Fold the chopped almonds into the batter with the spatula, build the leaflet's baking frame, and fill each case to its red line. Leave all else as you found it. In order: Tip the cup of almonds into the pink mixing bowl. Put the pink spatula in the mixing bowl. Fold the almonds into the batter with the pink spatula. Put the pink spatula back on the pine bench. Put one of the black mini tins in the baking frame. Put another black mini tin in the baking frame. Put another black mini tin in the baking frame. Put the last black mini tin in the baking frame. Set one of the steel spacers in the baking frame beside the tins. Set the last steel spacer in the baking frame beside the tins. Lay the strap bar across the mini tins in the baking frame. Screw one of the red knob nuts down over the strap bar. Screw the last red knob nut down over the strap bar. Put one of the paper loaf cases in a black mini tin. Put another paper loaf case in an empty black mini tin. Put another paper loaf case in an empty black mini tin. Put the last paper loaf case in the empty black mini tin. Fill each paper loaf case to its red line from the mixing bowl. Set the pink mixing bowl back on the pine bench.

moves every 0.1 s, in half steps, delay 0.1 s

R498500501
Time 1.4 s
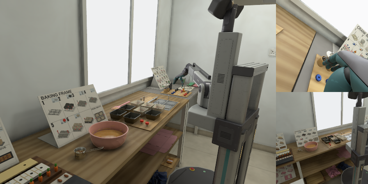C514 R614606763500600500427500568093t515490622i521603619m504605623r487605619l472601598e637559723

R498496501
R498484501e500484500
R498468501e500468500
R498454501e500454500
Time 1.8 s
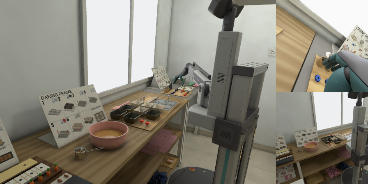C514 R614604763500600500427500568093t515490622i521603619m504605623r487605619l472601598e637558723

R498448501e497448499
R498454501e500454500
R498458501e500458500
R498462501e500462500
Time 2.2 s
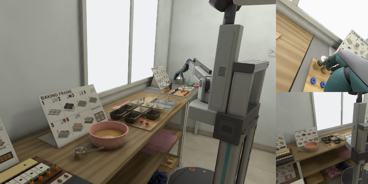C514 R614593763500600500427500568093t515490622i521603619m504605623r487605619l472601598e637548723

R497464499e500464500
R497462499e499460498
R498460501e500460500
R498470501e500468500
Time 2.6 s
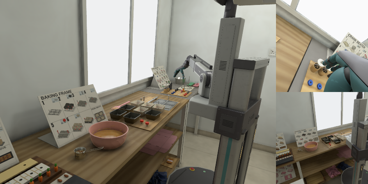C514 R614584763500600500427500568093t515490622i521603619m504605623r487605619l472601598e637537723

R498486501
R498496501
hold
hold
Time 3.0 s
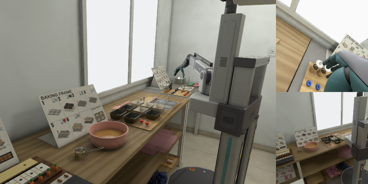C514 R614582763500600500427500568093t515490622i521603619m504605623r487605619l472602598e637535723

hold
hold
B498503500
B494510500
B488520500
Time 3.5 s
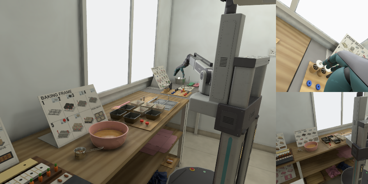C514 R614582762500600500427500568093t515490622i521603619m504605623r487605619l472602598e637535721

B483528500
R498496495 B478535500
B475540500
B472545500
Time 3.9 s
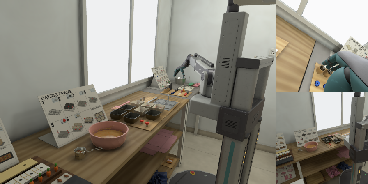C514 R610582745500600500427500568093t515490622i521603619m504605623r487605619l472602598e634535704

B471548500
B470549500
B470549499
B471547499
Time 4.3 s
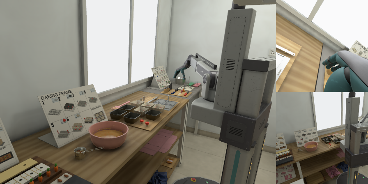C514 R606582721500600500427500568093t515490622i521603619m504605623r487605619l472602598e629535680

B474543500
B477537500
B481530500
B486522500
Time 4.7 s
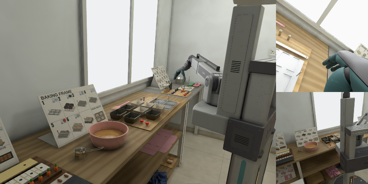C514 R602582702500600500427500568093t515490622i521603619m504605623r487605619l472602598e625535662

B491514500
hold
hold
hold
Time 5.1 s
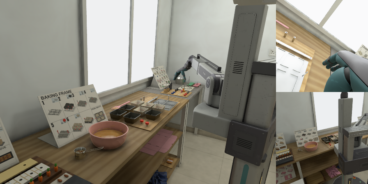C514 R601582698500600500427500568093t515490622i521603619m504605623r487605619l472602598e624535658

hold
hold
hold
hold
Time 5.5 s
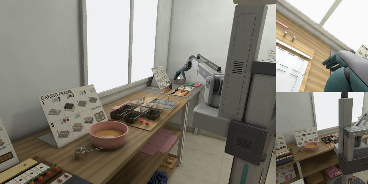C514 R601582698500600500427500568093t515490622i521603619m504605623r487605619l472602598e625535657

hold
Rr500498501
Ri501500500m501500500r500479503l500492504
Ri502500500m502500500r500454495l502470507
Rr503436471l507443493
Rr504450461l509442472
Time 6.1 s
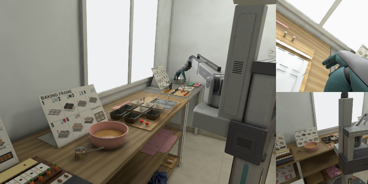C514 R601582698500600500427500568093t515490622i523603619m506605623r488560615l473571605e624535657

Ri501500500l508463470
Rr501492485l504485477
Rr500498496
R493500499t500502500i500499501m500498500r500497493l501498494
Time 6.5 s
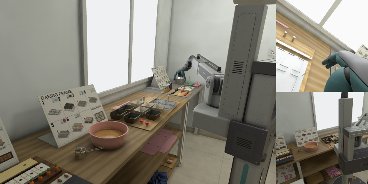C514 R601582698500600500427500568093t515490622i524603619m506605623r491534584l481533575e624535658

R473500495502496499500t500506500i500496502m500494500l501500497
R446500487504492498500t500509500i500492502m500491500
R417500481503488497500t500510500i500490503m500490500
R396500475503484497500t500505500i500498500m500498500
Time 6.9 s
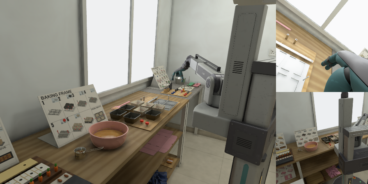C514 R591582696501600502423500564083t515499622i524596621m506596623r491531579l482532570e616535655

R387500474505482498500t501524499i499488502m500486500r500499496l501499498
R387500474505484498500t500502500i500497501m501498500r500500499l500500501
R386500473505484498500t500504500m500497500l500500501
R386500473505482498500t499492500
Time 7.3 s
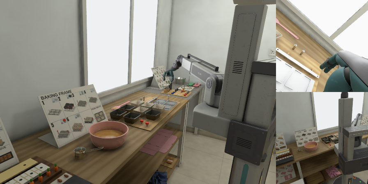C514 R567582690503600506416500554067t515508622i523590623m506591623r491531578l482532570e596535651

R389500474505482498500
R391500473505484498500
R390500467505484498500
R391500459504482498500
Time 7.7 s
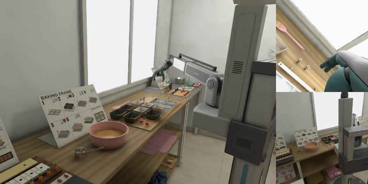C514 R547582685505599510410500545072t515505622i524591622m506591623r491531578l482532570e582535648

R396502451504482500500
R402502444506484499500
R406500438506484499500
R406500438506484499500
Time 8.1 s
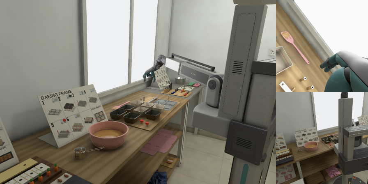C514 R522582672505599515405500531072t515504622i524591622m506591623r491531578l482532570e559535638

R407500437504482500500
R407500435504482500500
R405500436504484500500
R405500436506484499500
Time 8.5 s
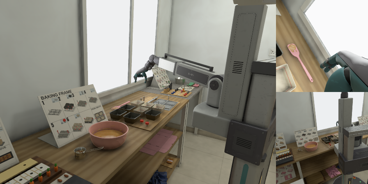C514 R504582660504598520402500521072t515504622i524591622m506591623r491531578l482532570e547535630

R408500434506484499500
R413500430504482500500
R419500425504482500500
R425500418504484500500
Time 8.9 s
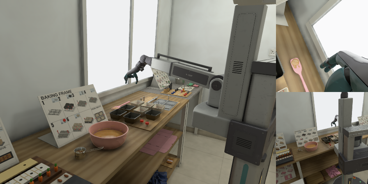C514 R483582643502597525400500507072t515504622i524591622m506591623r491531578l482532570e528536615

R430502413505484502500
R434502409505484502500
R436500408505484502500
R436498408505484502500
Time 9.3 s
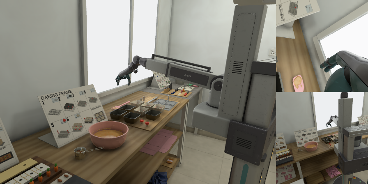C514 R468582623498596529400500495072t515504622i524591622m506591623r491531578l482532570e517536599

R436500408504482500500
R436500408504482500500
R436500408505484502500
R439500409505484502500
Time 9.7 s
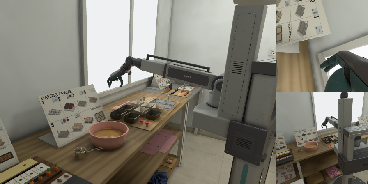C514 R454582603494594533401500483072t515504622i524591622m506591623r491531578l482532570e506536584

R445500404505484502500
R453500401503484503500
R462500397503482503500
R469500393503482503500
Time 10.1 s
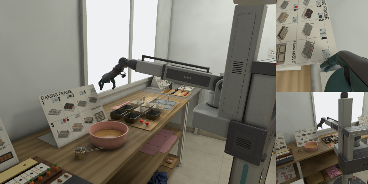C514 R443582582489593536404500471072t515504622i524591622m506591623r491531578l482532570e498537567

R473500392503484503500
R473500393503484503500
R473500393505484502500
R473500393505484502500
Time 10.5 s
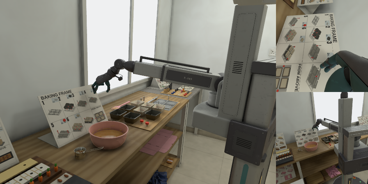C514 R437582558483591538408500460072t515504622i524591622m506591623r491531578l482532570e494538549

R473500393503484503500
R475500393503484503500
R477500392503484503500
R481500390503482503500
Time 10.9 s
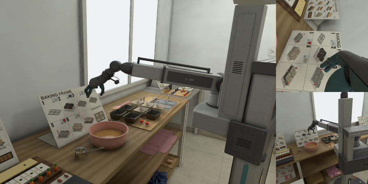C514 R431582534477589540414500449072t515504622i524591622m506591623r491531578l482532570e490538530

R490500390504482505500
R500500390504484505500
R509500390502484504500
R512500391502484504500
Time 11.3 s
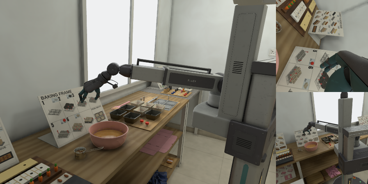C514 R430582513471587540420500440072t515504622i524591622m506591623r491531578l482532570e490539516

R515500392504484505500
R514500390504484505500
R514500390502484504500
R514500390502484504500
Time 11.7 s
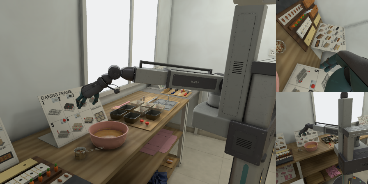C514 R433582485463585538428500430072t515504622i524591622m506591623r491531578l482532570e494540494

R514500390503484503500
R513506393503484503500
R511530405502486504500
R510558425502488504500
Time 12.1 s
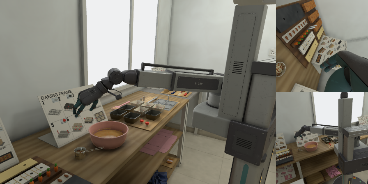C514 R436585462457582536436501423072t515504622i524591622m506591623r491531578l482532570e496543477

R505586458
R500606487498496501500
R501612502
R502608504
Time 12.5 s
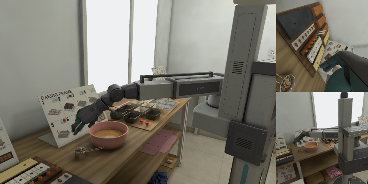C514 R436603456454582535439500421072t515504622i524591622m506591623r491531578l482532570e497556472

R502598504
R500580504
R500554504
R501530502
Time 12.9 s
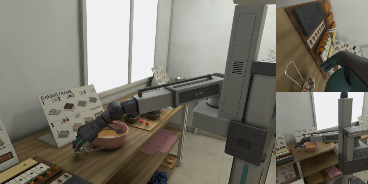C514 R436624457454582535439500421072t515504622i524591622m506591623r491531578l482532570e497576473

R501510502
hold
hold
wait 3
R500498504
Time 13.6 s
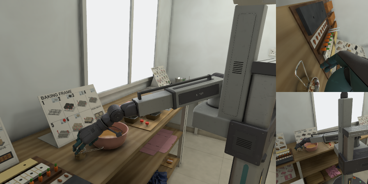C514 R437625456454582535439500421072t515504622i524591622m506591623r491531578l482532570e497577473

hold
hold
R497500503
R495510509
R491522513
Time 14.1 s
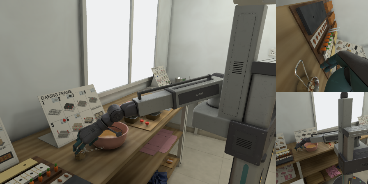C514 R436625457454582535439500421072t515504622i524591622m506591623r491531578l482532570e497577473

R486530517
R483532516
R481532517
R483530516
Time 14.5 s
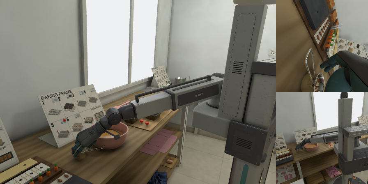C514 R433632460454582535439500421072t515504622i524591622m506591623r491531578l482532570e493584476

R486522513
R491514509
hold
hold
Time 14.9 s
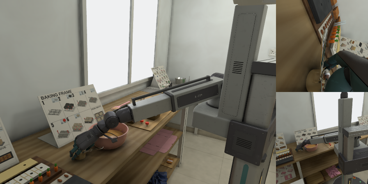C514 R431636462454582535439500421072t515504622i524591622m506591623r491531578l482532570e491587477

hold
Rt500504500i500496501m500497500
Rt500508500i500493501m500493500
Rt500511500i500490501m500490500
Rt500510500i500490500m500489500
